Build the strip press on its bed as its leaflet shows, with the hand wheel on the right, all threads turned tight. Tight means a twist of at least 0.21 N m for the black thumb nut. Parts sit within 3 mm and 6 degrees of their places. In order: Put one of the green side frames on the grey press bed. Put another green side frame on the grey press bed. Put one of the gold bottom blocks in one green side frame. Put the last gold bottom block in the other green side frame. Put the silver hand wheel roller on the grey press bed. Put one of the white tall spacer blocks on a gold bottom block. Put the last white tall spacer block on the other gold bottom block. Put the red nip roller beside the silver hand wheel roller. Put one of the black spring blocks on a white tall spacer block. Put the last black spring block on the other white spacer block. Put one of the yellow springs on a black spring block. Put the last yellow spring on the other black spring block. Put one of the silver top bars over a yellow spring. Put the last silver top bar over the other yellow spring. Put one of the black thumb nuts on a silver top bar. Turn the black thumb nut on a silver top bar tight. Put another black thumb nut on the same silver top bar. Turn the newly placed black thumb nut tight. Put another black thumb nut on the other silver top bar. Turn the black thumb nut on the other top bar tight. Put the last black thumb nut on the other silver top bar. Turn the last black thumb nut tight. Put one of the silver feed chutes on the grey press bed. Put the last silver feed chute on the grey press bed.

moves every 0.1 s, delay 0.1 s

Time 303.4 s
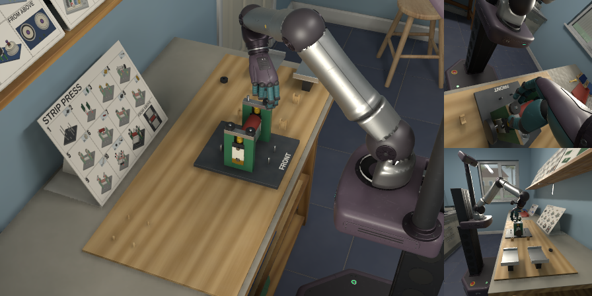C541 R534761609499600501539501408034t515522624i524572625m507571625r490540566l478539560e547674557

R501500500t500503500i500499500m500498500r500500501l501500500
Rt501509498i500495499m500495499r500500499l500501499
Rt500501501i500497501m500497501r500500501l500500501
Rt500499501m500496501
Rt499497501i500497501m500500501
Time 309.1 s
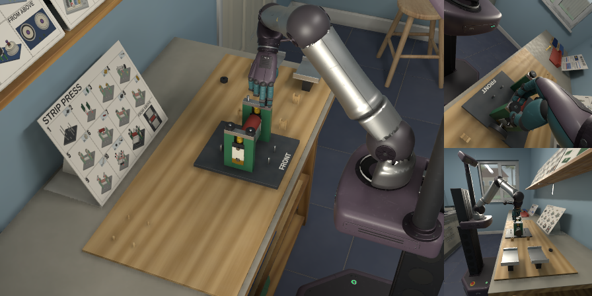C541 R534762609500600500478500402020t515530624i524565625m506565625r490540564l479539557e550673559

Rr500500497
Rr500500497l500500498
Rt501515495i499494498m500492497r500500497l500500498
Rt501514496m500493498l500500498
R501499499500508500500t502521493i498491497m500490496r500501498l500501498
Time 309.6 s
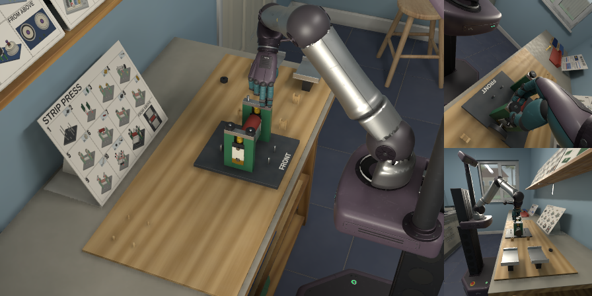C541 R534761609500600500478500402020t515530624i524564625m506564625r490540559l479540554e550672559

R501499499500523500500t503530488i498487496m500486494
R501499499500538500500m500485494r500501499l500501499e506492490
R501499499500546500500t505531487i498486495r499501499l500501499
R500499500500548500500m499484493
R499499500500545500500t511530488r500501499
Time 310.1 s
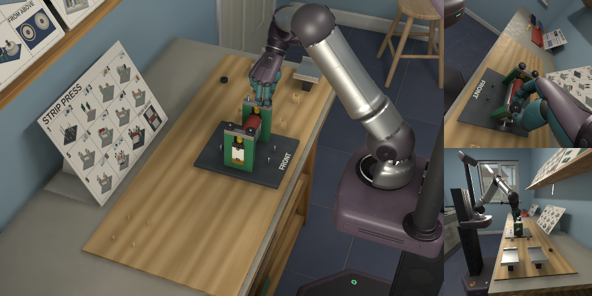C541 R534762609501600500434501425017t508531623i525562624m507564625r490541557l478542552e553669555

R500499500500540500500
R501498500501533500500t515530488r500501499
R501498500501525500500
R501498500501515500500t519530488i496488496r499501499
hold
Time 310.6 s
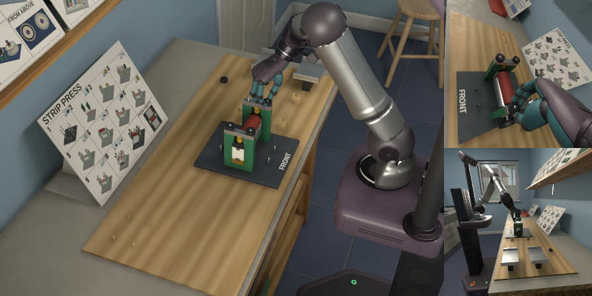C541 R534762609501600500408501460014t505533622i525562624m506562624r490542556l478542551e557665549

Rt521529488i496486495
hold
Rt522529487i496485494
R502499499500505500500
R502499498500514500500t523530486i496484494
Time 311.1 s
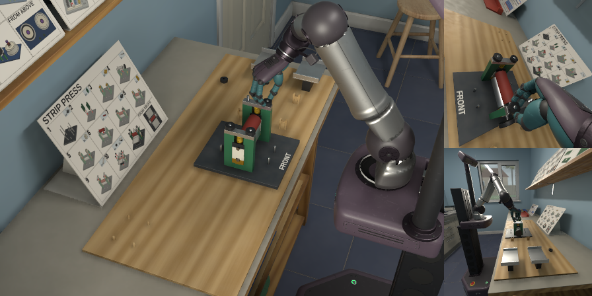C541 R534762609501600500407501464014t506533623i525563625m506562624r489543556l478542551e557665547

R502499498500522500500
R501499498500526500500
R501499498500525500500
R501498498500523500500t523530486i495483493
R501499498500519500500
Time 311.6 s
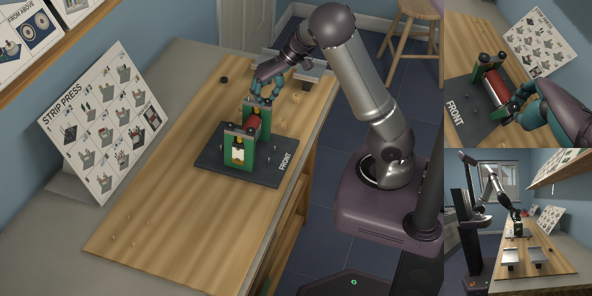C541 R534762609501600500400501492014t506534623i526563625m506561624r489543556l478542551e560662542

hold
R501499496500506500500i495481492m499489495
hold
hold
Ri497481493m500493497
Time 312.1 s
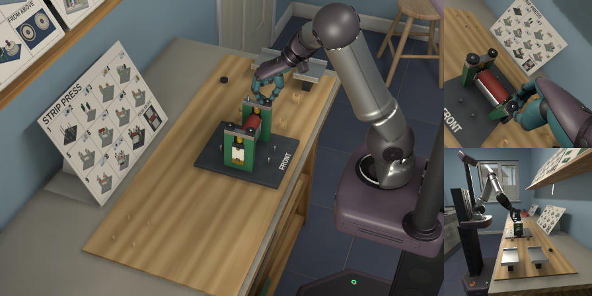C541 R534762610500600500400500506011t509535623i523564625m505557623r489543556l478542551e562661539

R501499494500504500500
R501499494500513500500
R501499493500521500500
R500499493499525499500
R500499493499524499500t509525489i499484495m500495497
R499499493499523500500e503500475
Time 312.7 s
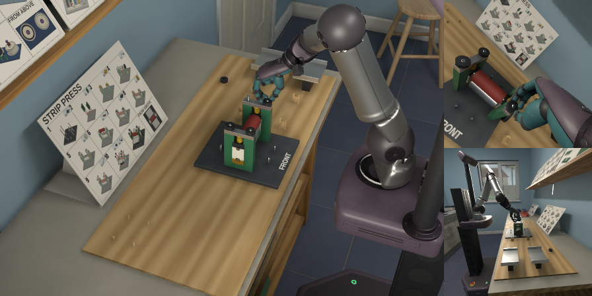C541 R534762611500600500404500530008t508537622i523565625m506554622r489543556l478542551e565660532

R499498493500518500500t511526489i498481494m500492497
R499499493500511500500
Rt511513495
hold
Rt511514494i497481494m499489495
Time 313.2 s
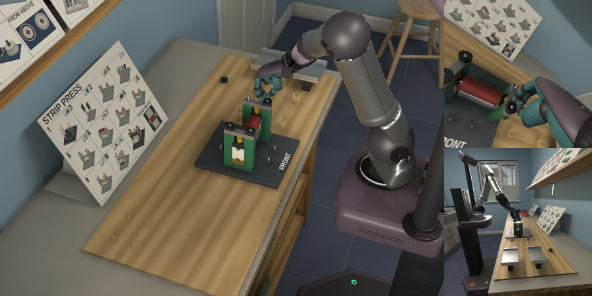C541 R534761611500600501413500549000t507550618i524563625m506554623r489543556l478542551e565660527

Rt511515494
Rt506508497i499489497m499494497
Rt501501499i500499499m500500499
Rt500498499i500502499m500502499
Rt501495500i499504499m501504500
Rt502485503i500508499m501511500r500499502l500499501
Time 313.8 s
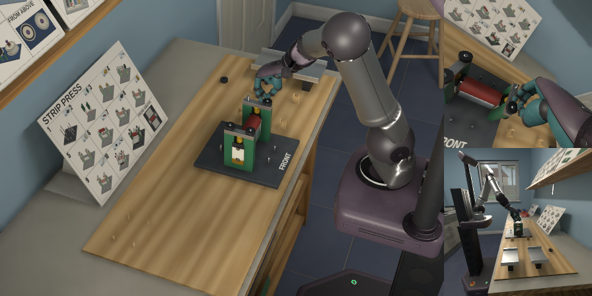C541 R534761610500600500413500549000t505549617i524566626m506557623r489543556l478542551e565660527

Rt504470506i500516499m501518501r500500504l501498503
Rt510464507i500511500m500521501r500499504l500499503
Rt513464505i500503500m500512501r500498506l501499505
Rt512479502m499502501
Rt503500501r500499505l501499504
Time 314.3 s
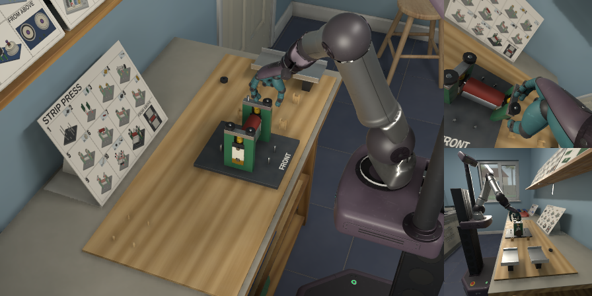C541 R534761609500600500412500548052t515511624i524577625m507578624r490541562l478540556e565660526

Rt499509501r500500502
Rt497510500r500500502l500500502
Rt498506500l500500501
hold
hold
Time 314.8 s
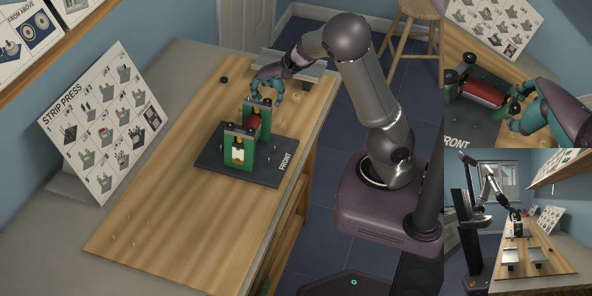C541 R534761609500600500412500548043t515518624i524576625m506576625r490540566l478539559e565660527

hold
R501489500
R501479502
R497468511
R493468522
R486483537500501499500
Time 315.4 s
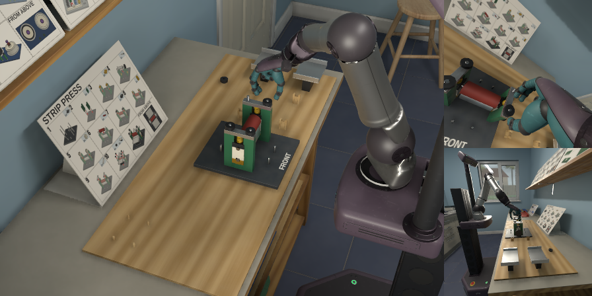C541 R533754610500600500412500548043t515518624i524576625m506576625r490540566l478539559e567659525

R482504548
R480520555500501500500
R480527556500501501500
R480528556500501501500
R480528555
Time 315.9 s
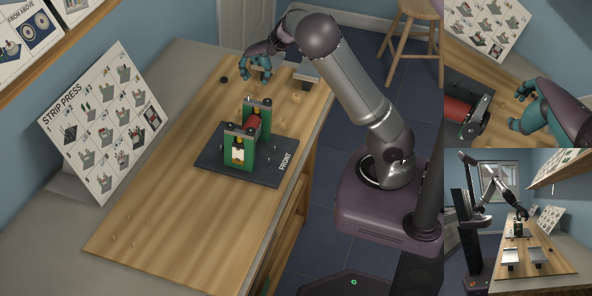C541 R525757631501600499413501549043t515518624i524576625m506576625r490540566l478539559e553667539

R480528555501501501500
R479528555501501501500
R479528555501502501500
R479528555
R479528555
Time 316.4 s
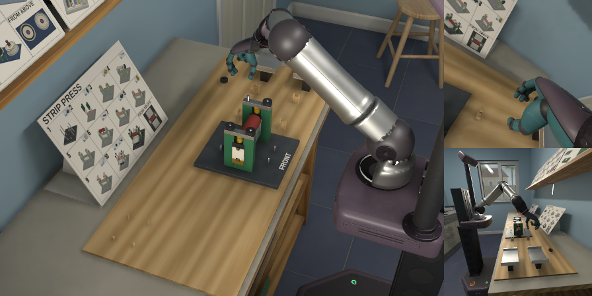C541 R515771658501600499414501551043t515518624i524576625m506576625r490540566l478539559e539687565

R479527555501501501500
R479527556
R479527555501501501500
R480528552
R482528545501501501500
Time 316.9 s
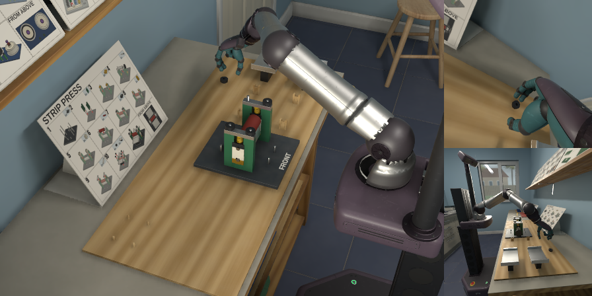C541 R506783682501600499414501552043t515518624i524576625m506576625r490540566l478539559e540707586

R488526531
R493523516
R497515505
R499506500501501500500
R500501499
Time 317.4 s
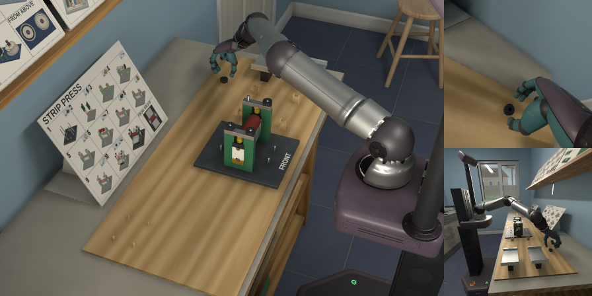C541 R503792690500600499415501552043t515518624i524576625m506576625r490540566l478539559e542718595

R500499499
hold
R500500499
R500506499
R501513499501499501500
R501518499
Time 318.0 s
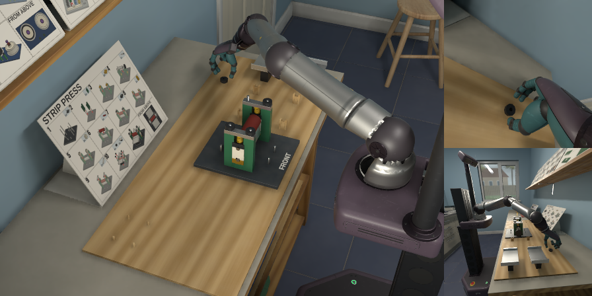C541 R502793690501600500415501553043t515518624i524576625m506576625r490540566l478539559e542718594

R501518499
R500512499500500500500
hold
hold
R501499499t500505500i500495500m500494500
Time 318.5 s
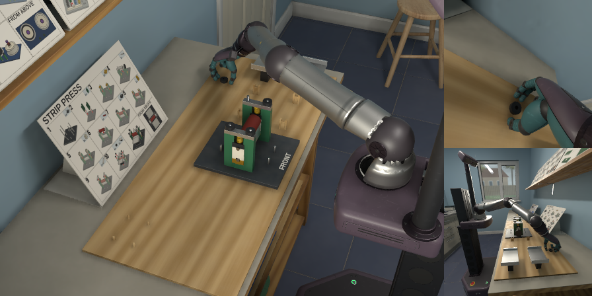C541 R502799690500600500415500552043t515518624i524576625m506576625r490540566l478539559e542721595

Rt500511500i500489500m500488500
Rt500511500i500489500
Rt500505499i500499500m500498499
Rt501515496i499494499m500494498r500501498l500500498
Rt502523492i498489497m500490496r500500497l501500497
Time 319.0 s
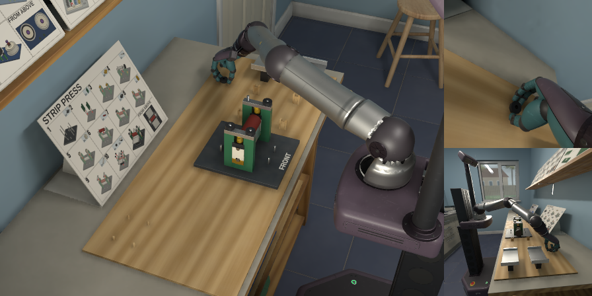C541 R502799690500600500415500552022t515529624i524567625m506566625r490540566l478539559e542721595

Rt503526491i498486496m500487495
Rt503523491r500500497l501501497
Rt502516495i499490497m499491497r500500497
Rt502512497i499492498m499493498l501500498
Rt501511497i499493498m500494498r500500497l500500498
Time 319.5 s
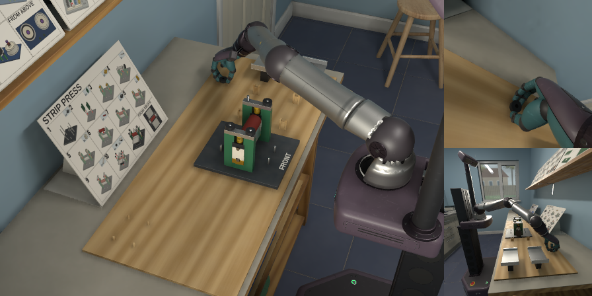C541 R502799690500600500415500552019t515531624i524566625m506564625r490540561l479540555e542721595

Rt501510497m500495498l500500498
Rt501509498i499495499m500496499r500501497l500500498
Rt501508498m500497499l500501498
Ri500496499r500501498
R501498498t501508498r500501498
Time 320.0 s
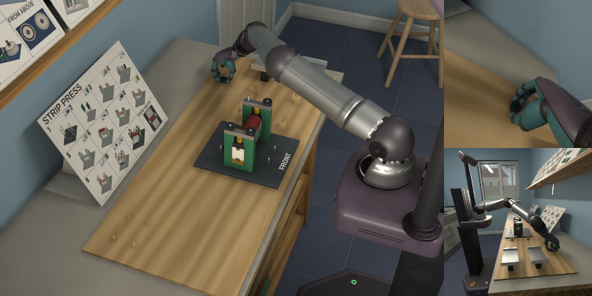C541 R502799690500600500415500552020t515530624i523566625m506564625r490541557l478541552e542721595

Rt501507498r500501499l500501499
Rm500497499r500501499
R500499499r500502499
hold
Rt501509498i499495499m500496499
R501493499
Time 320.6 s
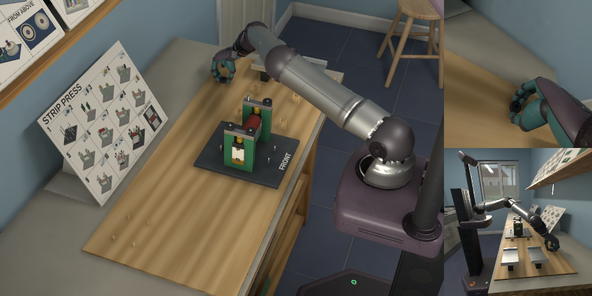C541 R502799690500600500415500552020t515530624i524566625m506564625r490543556l478542551e542721595

R501482498
R502469493500494500500
R504459484500486500500
R506458476500477500500t501508498
R508465469500471501500
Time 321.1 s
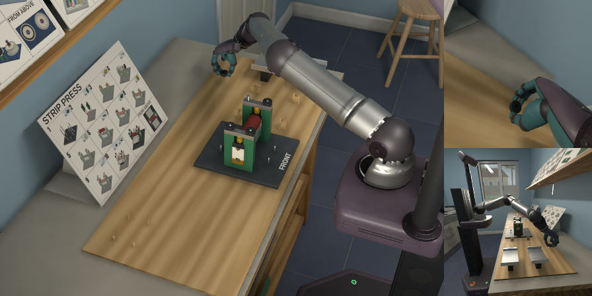C541 R503789687500600500410500544020t515530624i524566625m506564625r490543556l478542551e542716594

R508475466499468500500m500496498
R509481466499467500500t501509498m500495498
R509483466499467500500t501511498i499494499
R509483465499467501500t501511497
R509483465499466501500
